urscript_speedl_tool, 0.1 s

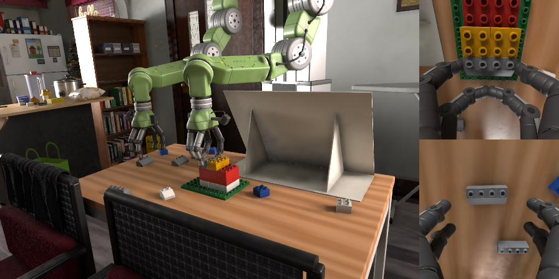R -245 304 1052, 0 100 0, 50 0 86, 99, tips 19 -57 147, 18 57 147, -18 58 146, -18 -58 146. L -30 277 837, 0 100 0, -61 0 -79, 56, tips 18 36 145, 18 -36 145, -18 -5 139, -18 5 139. Base. Camera 358, -2 25 97, 100 6 0

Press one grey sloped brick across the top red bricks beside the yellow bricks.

speedl(in_tool([0.001, 0.001, 0.019, 0.00, 0.00, 0.00]), a=5) # right
rq_move(59) # right
set_thumb([0.000, 0.023, 0.001]) # right
set_index([0.000, -0.012, 0.000]) # right
set_middle([0.000, -0.015, 0.000]) # right
set_ring([0.000, 0.010, -0.008]) # right
speedl(in_tool([0.000, 0.006, -0.028, 0.00, 0.00, 0.00]), a=5) # left
rq_move(171) # left
set_thumb([-0.001, 0.047, 0.024]) # left
set_index([0.000, -0.053, 0.044]) # left
set_middle([0.000, -0.020, 0.019]) # left
set_ring([0.000, 0.016, 0.011]) # left
set_base([0.000, 0.000, 0.00])
